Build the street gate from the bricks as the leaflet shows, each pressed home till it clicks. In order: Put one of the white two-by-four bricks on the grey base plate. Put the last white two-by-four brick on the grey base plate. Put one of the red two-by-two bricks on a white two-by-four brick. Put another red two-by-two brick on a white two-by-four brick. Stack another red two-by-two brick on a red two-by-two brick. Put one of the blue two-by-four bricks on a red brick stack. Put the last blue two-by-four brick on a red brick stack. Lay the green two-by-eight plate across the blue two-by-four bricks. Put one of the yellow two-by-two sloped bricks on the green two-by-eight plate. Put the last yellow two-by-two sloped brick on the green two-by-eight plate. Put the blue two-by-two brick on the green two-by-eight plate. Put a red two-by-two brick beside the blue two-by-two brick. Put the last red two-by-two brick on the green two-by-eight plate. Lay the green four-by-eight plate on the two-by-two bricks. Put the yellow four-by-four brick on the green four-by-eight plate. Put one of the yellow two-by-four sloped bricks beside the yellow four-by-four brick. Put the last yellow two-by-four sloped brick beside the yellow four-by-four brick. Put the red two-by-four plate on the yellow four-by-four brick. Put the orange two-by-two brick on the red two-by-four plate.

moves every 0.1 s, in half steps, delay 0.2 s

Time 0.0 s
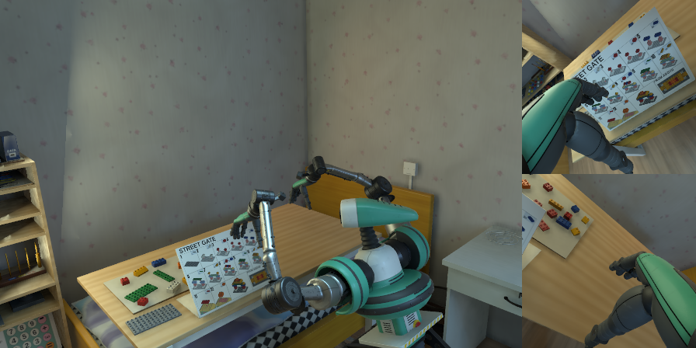C516 R537663691500600500435499576096t515488623i521606624m504606625r487607622l472604602e627652698 L483664605500600501564501423096t515512623i521394624m504394625r487393622l472396602e509674526

hold
R502496500 L502496498
R502486498e500492498 L502488498e503488495
R503474495e500482498 L503476497e507474492
R503464495502500502500e501470494 L503464497502500502500e510460488
R505460497e505462493 L505458495e513450485
R503452497e506454489 L503452497e515440485
R502442498e503448485 L502444498e517428486
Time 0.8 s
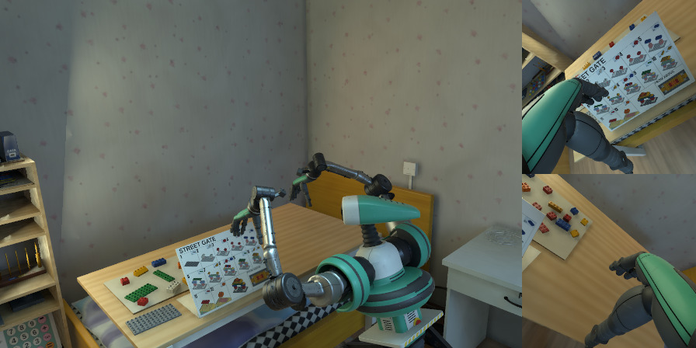C516 R538657690499600501435498576096t515488623i521606624m504606625r487607622l472604602e627647697 L483658605500600502564502423096t515512623i521394624m504394625r487393622l472396602e511667524

R500442500e503448485 L500442500e518426488
R500446500e503448485 L500444500e518428488
R500452500e505452487 L500452500e514436489
R500456500e506454489 L500454500e512442489
R500458500e506454489 L500458500e510444490
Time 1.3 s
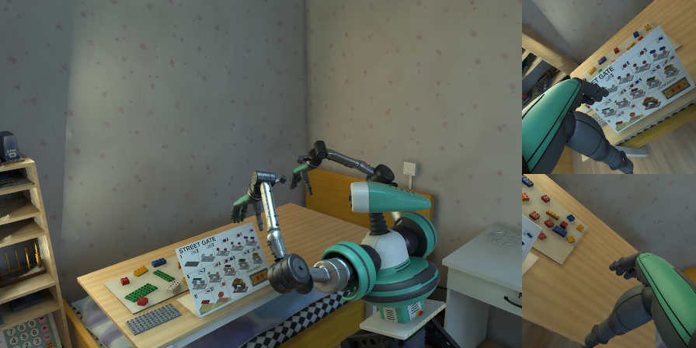C516 R538643690499600501435498576096t515488623i521606624m504606625r487607622l472604602e628634693 L484644604499600502564502423096t515512623i521394624m504394625r487393622l472396602e515649520

R500458500e506454489 L500456500e512442489
R500454500e506454489 L502456500e512440489
R500452502e505452487 L502452500e512438491
R500454500e505452487 L500454500e510440492
R500456500e504454489 L498454502e511440494
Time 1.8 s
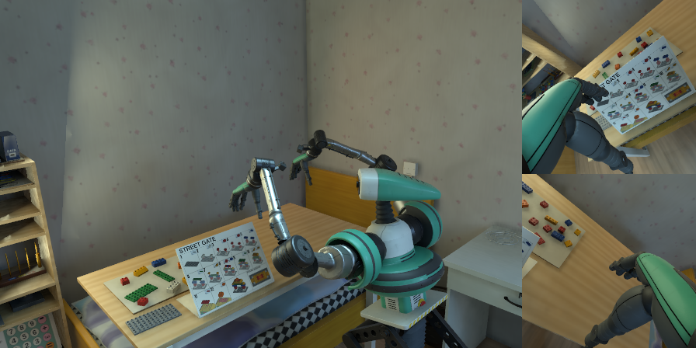C516 R538632690499600501435498576096t515488623i521606624m504606625r487607622l472604602e629622690 L484633604499600502564502423096t515512623i521394624m504394625r487393622l472396602e518634518

R500458500e504454489 L498456502e509442492
R500456502e504454489 L500454500e509442492
R500456502e504452489 L500454500e509442494
R500454500e501454487 L500454500e509442496
R500458500e502456489 L500458502500500500500e507446496
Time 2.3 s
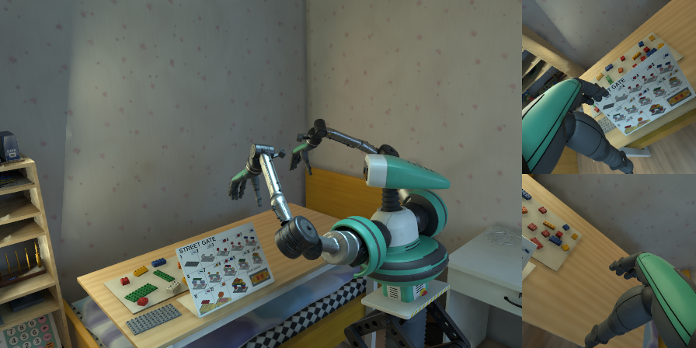C516 R538621690499600501435499576096t515488623i521606624m504606625r487607622l472604602e630610687 L484622604499600502564502423096t515512623i521394624m504394625r487393622l472396602e521619516

R498458502e502458489 L500458500e507448496
R498458502e502458489 L498458500e507448496
R500458502e500460492 L498458500e505450497
R500458500e500458492 L500458502e505448497
R500458500e500456492 L500456502500500500500e505448497
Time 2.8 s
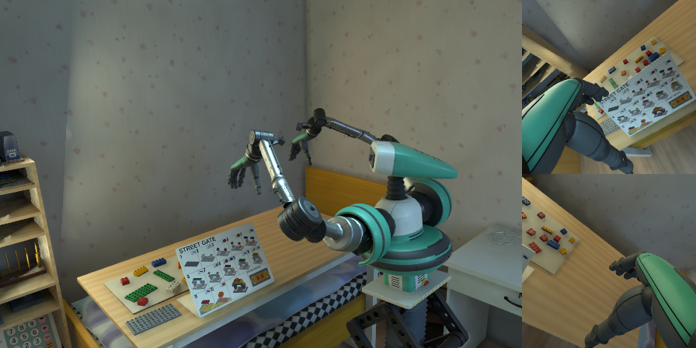C516 R538610690499600501435499576096t515488623i521606624m504606625r487607622l472604602e630600684 L483611605499600501564501423096t515512623i521394624m504394625r487393622l472396602e523605516

R498460500e500456492 L500458500e504448499
R500460502e500458492 L500458500e504450499
R498460502e498460492 L498460502500500500500e504452499
R500466502498500498500e499464496 L498466502e502456500
R498472502e502464500 L498472502e497462497
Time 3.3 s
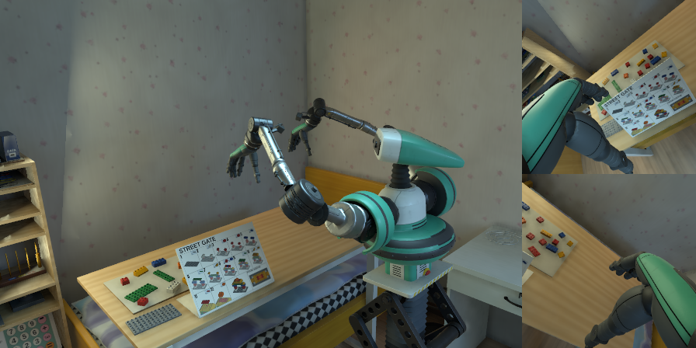C516 R538600691499600501435498576096t515488623i521606624m504606625r487607622l472604602e631589682 L483601605500600501564501423096t515512623i521394624m504394625r487393622l472396602e524593515

R500482500e502474502 L500482500e497474497
R500494500 L500492500e498488498
Le498500502
hold
hold
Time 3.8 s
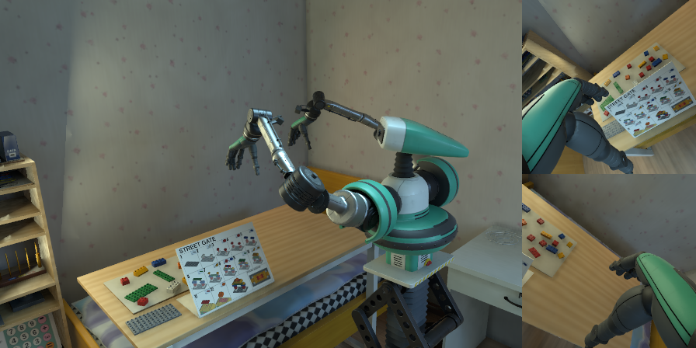C516 R538596691500600500435500576096t515488623i521606624m504606625r487607622l472604602e631584683 L483596605500600501564501423096t515512623i521394624m504394625r487393622l472396602e524587515

hold
hold
E502506
R500496500 E509526
E520558
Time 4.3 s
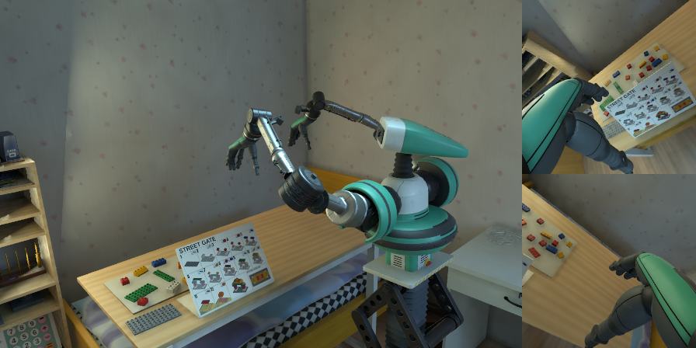C516 R537595691500600500435500576096t515488623i521606624m504606625r487607622l472604602e631584682 L483596605500600501564501423096t515512623i521394624m504394625r487393622l472396602e524587515

E532595
E542625
E548644
E550649
E547638
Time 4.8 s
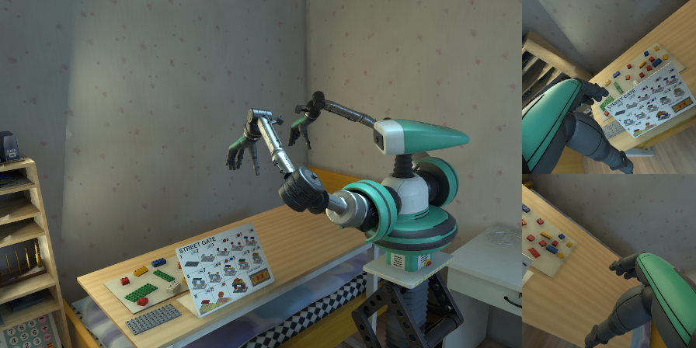C516 R537595691500600500435500576096t515488623i521606624m504606625r487607622l472604602e631584682 L483596605500600501564501423096t515512623i521394624m504394625r487393622l472396602e524588515

E538614
E526578
hold
hold
hold
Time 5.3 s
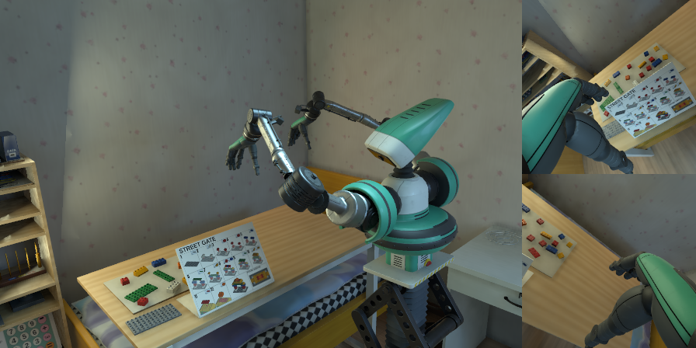C516 R537595691500600500435500576096t515488623i521606624m504606625r487607622l472604602e631584682 L483596605500600501564501423096t515512623i521394624m504394625r487393622l472396602e524588515

hold
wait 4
Li501500500r500511501l500502501
Li502500500m501500500r500542494l502524507
Li502500500m502500500r502563467l506554496
L500500500r503551448l507561468
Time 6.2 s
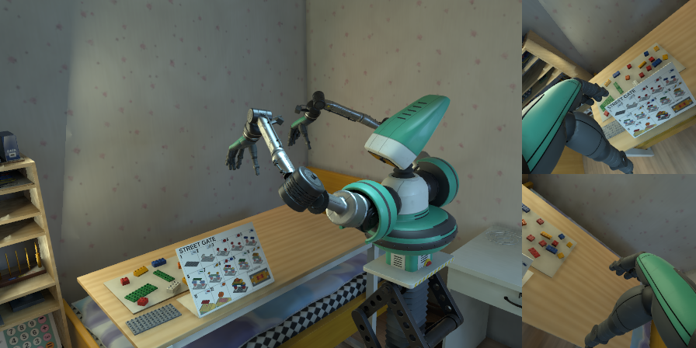C516 R537595691500600500435500576096t515488623i521606624m504606625r487607622l472604602e631584682 L483596605500600501564501423096t515512623i522395624m504394625r487410622l472402605e524588515

Ll505539455
Ll501511465
Ll500499484
Lr500499495l500499494
L500500500
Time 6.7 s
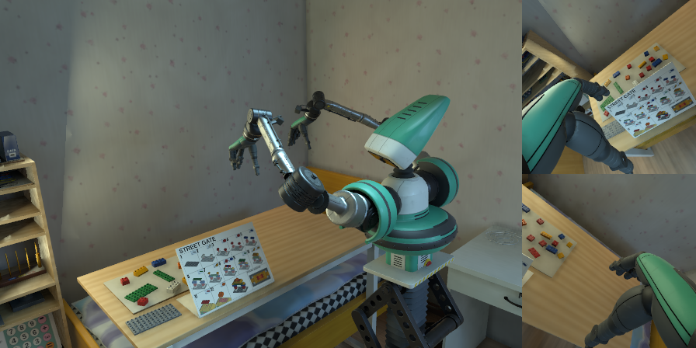C516 R537595691500600500435500576096t515488623i521606624m504606625r487607622l472604602e631584682 L483596605500600501564501423096t515512623i523394624m506394625r490461571l478462563e524588515

L496506499498504498500
L492516499496512497500e485518504
L484530496494520497500e475534505
L477546493494528499500e469550504
L470560486494534497500e467562504
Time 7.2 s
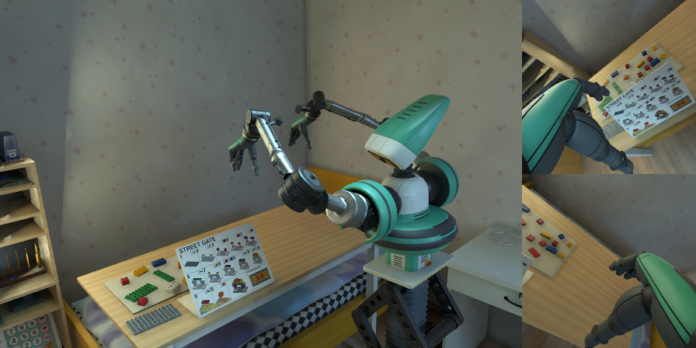C516 R538595691500600500435500576096t515488623i521606624m504606625r487607622l472604602e631584682 L482599605501600499558499419096t515512623i523394624m506394625r490460566l478461560e521591515

L463574479494540497500e465576503
L456586468495544495500e470590498
L451602457499546496500e476600495
L449618443501544496500
L451630427503544496500e503618480
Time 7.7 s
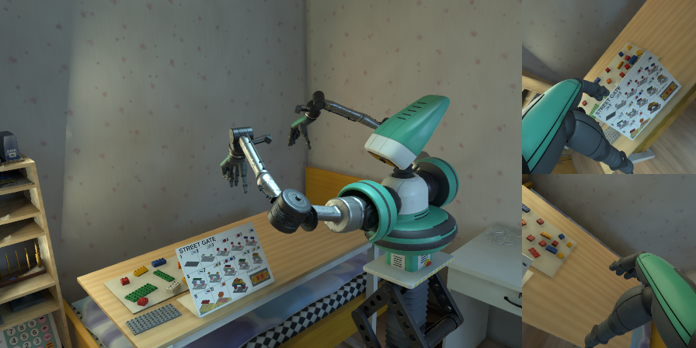C516 R537595691500600500435500576096t515488623i521606624m504606625r487607622l472604602e631584682 L472619598503600495527494404096t515512623i523394624m506394625r490460566l478461560e514611515

L456642409504540499500e517618476
L464652390506536499500e537612465
L477658374506532499500e554606459
L492652362506528499500e566594459
L508646354504524501500e577578456
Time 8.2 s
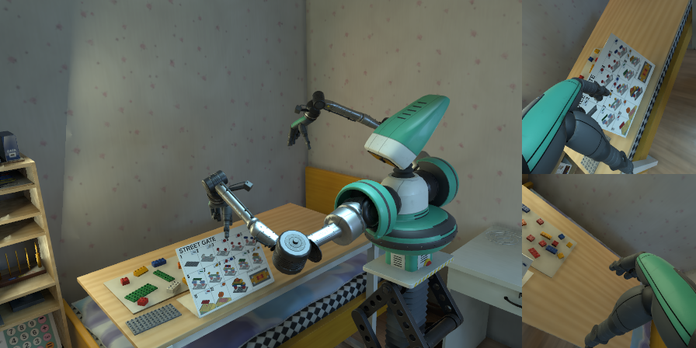C516 R537595691500600500435500576096t515488623i521606624m504606625r487607622l472604602e630584682 L463655574503600498495498400096t515512623i523394624m506394625r490460566l478461560e520640508

L524636350504520503500e583564457
L538620352502516502500e586550459
L547600361502512502500e584536463
L551580374500510502500e575522468
L549562392e564514474
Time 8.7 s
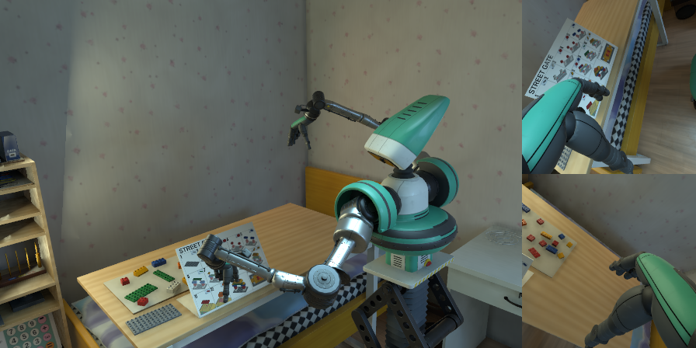C516 R537595691500600500435500576096t515488623i521606624m504606625r487607622l472604602e631584682 L470685540502600501481501402096t515512623i523394624m506394625r490460566l478461560e541656498

L542544417498506502500e549506480
L530530444
L516514470
L505504491
hold
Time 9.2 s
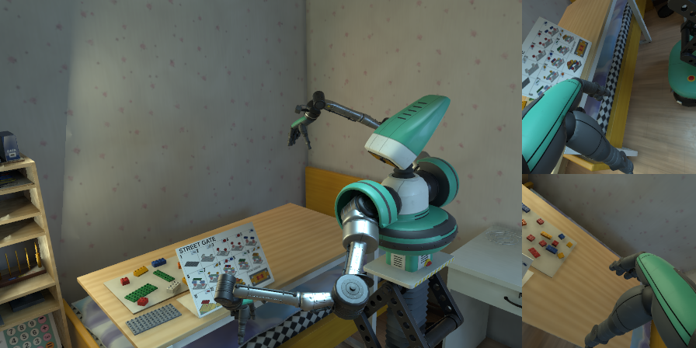C516 R537595691500600500435500576096t515488623i521606624m504606625r487607622l472604602e631584682 L481698518500600500476500403096t515512623i523394624m506394625r490460566l478461560e553658494

hold
hold
L500498500
hold
hold
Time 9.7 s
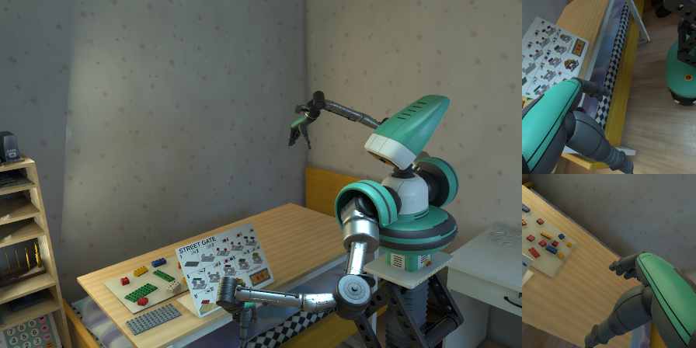C516 R537595691500600500435500576096t515488623i521606624m504606625r487607622l472604602e631584682 L481698517500600500476500403096t515512623i523394624m506394625r490460566l478461560e553658494

L500498500
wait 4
B500503497
B499506493
B499511487
B498515483
B498520478
B497524474
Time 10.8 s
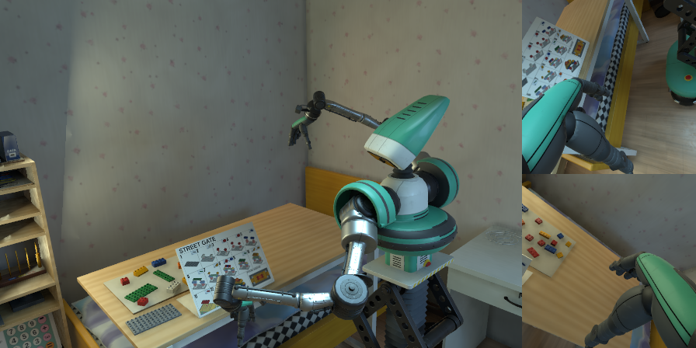C516 R538595691500600500437500578096t515488623i521606624m504606625r487607622l472604602e631584679 L478698519500600500474500403096t515512623i523394624m506394625r490460566l478461560e548658494

B497528469
B497532464
B497535460
B497538457
B496541454
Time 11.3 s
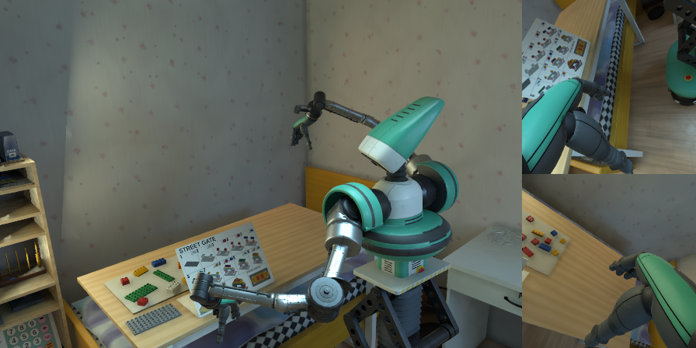C516 R540595689500600500445500584096t515488623i521606624m504606625r487607622l472604602e631584667 L462698524500600500464500407096t515512623i523394624m506394625r490460566l478461560e528658492

B496544450
B496547447
B497549445
B496551443
B496552442
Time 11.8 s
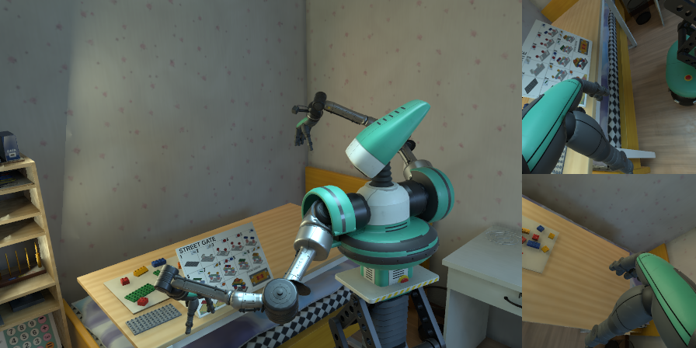C516 R542595686500600500460500592096t515488623i521606624m504606625r487607622l472604602e628584649 L437698537500600500449500414096t515512623i523394624m506394625r490460566l478461560e496658494

B496553440
B497554439
B496555438
B496555438
B496555439
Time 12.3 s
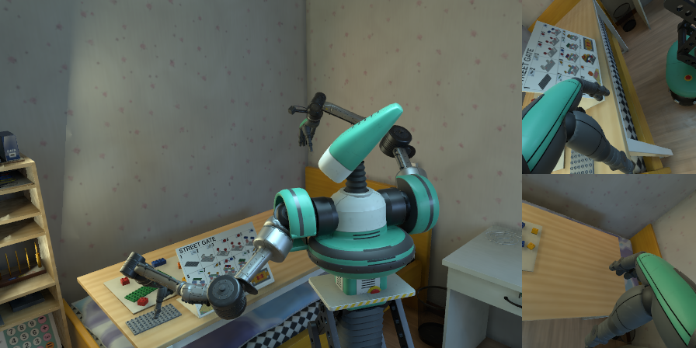C516 R544595682500600500482500598096t515488623i521606624m504606625r487607622l472604602e620584628 L408698560500600500431500428096t515512623i523394624m506394625r490460566l478461560e459658504

B496554439
B496554440
B496552441
B496550444
B496548446
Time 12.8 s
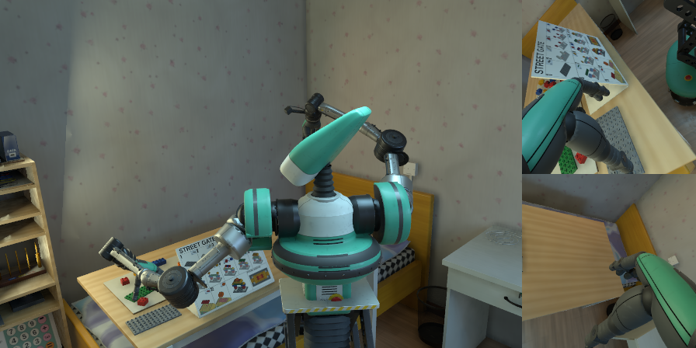C516 R545595678500600500503500600096t515488623i521606624m504606625r487607622l472604602e609584609 L387698587500600500417500444096t515512623i523394624m506394625r490460566l478461560e425658522

B496546448
B497544451
B497540455
B497537458
B496534462
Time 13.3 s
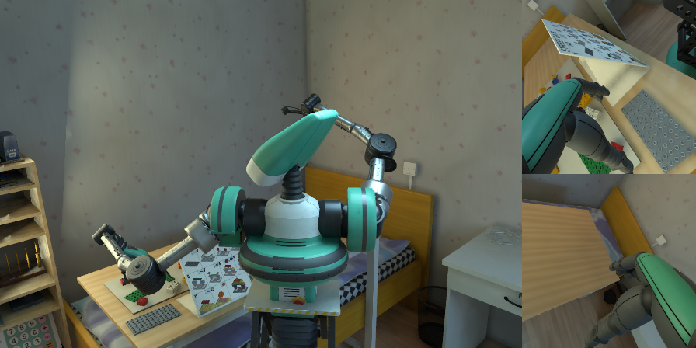C516 R545595675500600500519500598096t515488623i521606624m504606625r487607622l472604602e596584596 L374698610500600500409500458096t515512623i523394624m506394625r490460566l478461560e400658542

B497531466
B497527470
B498522474
L503498500 B498518479
B499514484
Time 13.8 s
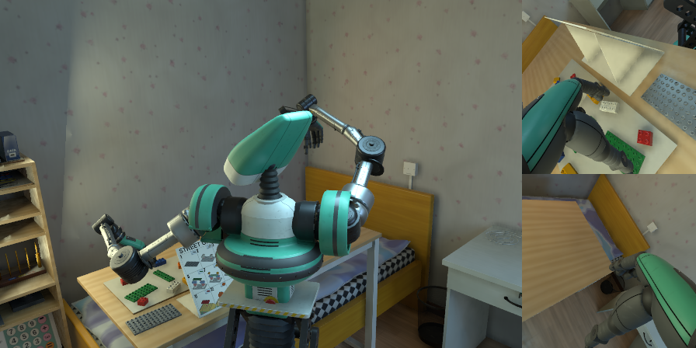C516 R545595672500600500532500595096t515488623i521606624m504606625r487607622l472604602e586584588 L367698631500600500404500470096t515512623i523394624m506394625r490460566l478461560e385658557

B499510489
B499505494
hold
hold
hold
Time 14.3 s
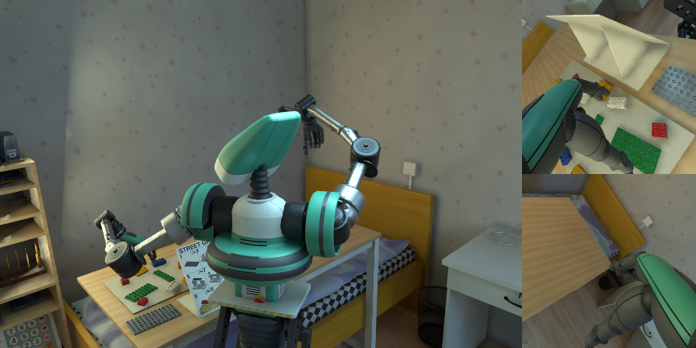C516 R545595672500600500535500594096t515488623i521606624m504606625r487607622l472604602e583584586 L366698636500600500404500474096t515512623i523394624m506394625r490460566l478461560e381658562

hold
hold
hold
hold
hold
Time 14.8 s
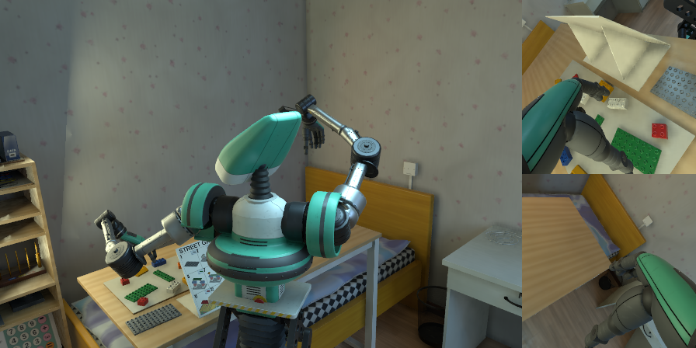C516 R545595671500600500535500594096t515488623i521606624m504606625r487607622l472604602e583584586 L366698636500600500404500474096t515512623i523394624m506394625r490460566l478461560e381658562

hold
L512510507500508500500t500495501i500509501m500506500
L525520516500516500500t500489501i500514501m500511500
L539532524500524500500t500488501i501514500m500512500
L547540530500530500500t500487500i501511500m500512500
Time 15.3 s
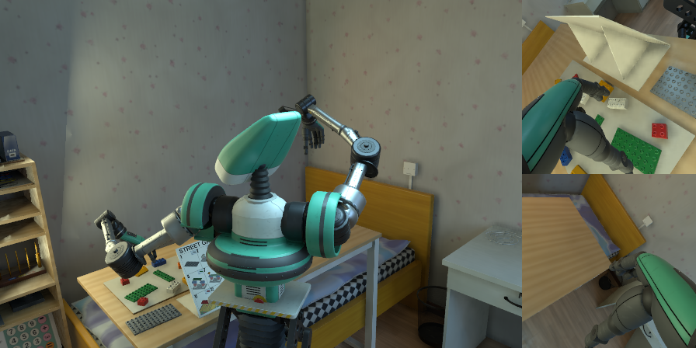C516 R545595671500600500535500594096t515488623i521606624m504606625r487607622l472604602e583584586 L369700637500600500402500479091t515507624i523403626m506400625r490460566l478461560e381658563

L555546534500534500500t500488500i500512500m500512500
L556546535501536498500t500487500i500513500m500512500
L558546533503536500500t500488500i500505500m500512500
L556546535503534500500t500496500i500504500m500505500
L555544534500534500500t500497500i500502500m500505500
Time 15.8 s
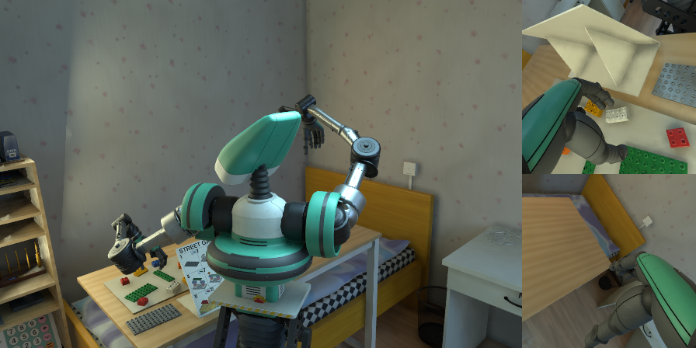C516 R545595671500600500535500594096t515488623i521606624m504606625r487607622l472604602e583584586 L381711646500600500400500507052t515487624i524422625m506419625r490460566l478461560e381659573

L552540531500532500500t500501500i500501500m500501500
L542534527501526498500t500492499i500504499m500505499r500500499l500499499e502492544
L533526520501518498500t500499500i500501500m500501500l500500499
L517514510501510498500t500495500i500503500m500503500
Lt500501500i500499500m500499500
